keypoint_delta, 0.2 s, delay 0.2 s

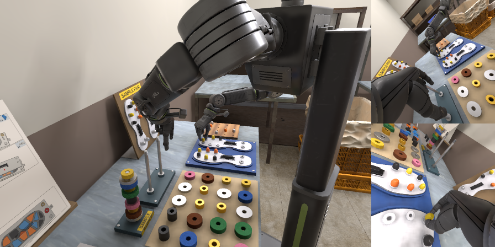R 71 520 999, 0 100 1, -83 1 -56, 4, tips 13 28 104, 13 52 105, 6 37 53, -8 35 48, -18 34 43. L -64 335 630, 0 100 0, -14 0 -99, 38, tips 13 -5 104, 12 -73 105, 5 -36 63, -9 -33 55, -18 -33 50. Base. Camera 572, -1 40 92, 100 3 0

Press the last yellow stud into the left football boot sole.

R500505504496501495504500500t504530485i507470484m500500500r500502500l500501500 L500500500501500505499500496t500501500i500499500m500500500r500500500l500500500
